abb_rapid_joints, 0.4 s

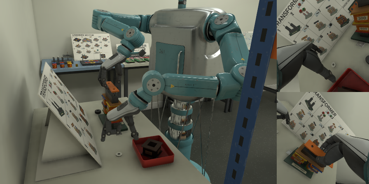R joints 102 7 -103 106 57 -93 115, 467 9 179, 2 -1 -100, 97 -23 3, 25, tips 15 25 124, 21 65 125, 3 65 125. L joints 53 45 -53 92 56 -57 7, 562 224 71, 0 0 -100, -86 51 0, 67, tips 15 11 124, 15 -100 125, 6 -44 74. Torso joints 313. Base. Camera 875 747 451, -56 -75 -34, -80 59 2
T_ROB_R: MoveAbsJ [102.4,7.4,-102.9,106.0,56.6,-92.6,114.5], vmax, fine, tool0;
T_ROB_R: g_MoveTo 24.9;
T_ROB_R: Set_thumb [15.0,25.4,124.1];
T_ROB_R: Set_index [21.1,65.4,125.3];
T_ROB_R: Set_middle [3.3,65.2,125.3];
T_ROB_L: MoveAbsJ [52.9,44.8,-53.2,92.5,55.9,-56.6,7.2], vmax, fine, tool0;
T_ROB_L: g_MoveTo 67.2;
T_ROB_L: Set_thumb [15.4,10.5,123.6];
T_ROB_L: Set_index [15.2,-99.8,125.2];
T_ROB_L: Set_middle [6.1,-43.5,74.4];
Set_torso [312.6];
Set_base [0.0,0.0,0.0];

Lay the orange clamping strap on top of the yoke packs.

T_ROB_R: MoveAbsJ [101.8,7.6,-103.3,105.9,55.9,-91.9,114.4], vmax, fine, tool0;
T_ROB_R: g_MoveTo 10.0;
T_ROB_R: Set_thumb [15.3,41.3,120.1];
T_ROB_R: Set_index [20.7,57.2,123.2];
T_ROB_R: Set_middle [3.7,58.5,122.6];
T_ROB_L: MoveAbsJ [52.0,44.3,-53.4,91.5,55.4,-55.4,6.7], vmax, fine, tool0;
T_ROB_L: g_MoveTo 42.9;
T_ROB_L: Set_thumb [15.2,-2.9,124.4];
T_ROB_L: Set_index [16.3,-76.6,107.3];
T_ROB_L: Set_middle [6.1,-43.5,74.3];
Set_base [0.1,0.1,0.0];
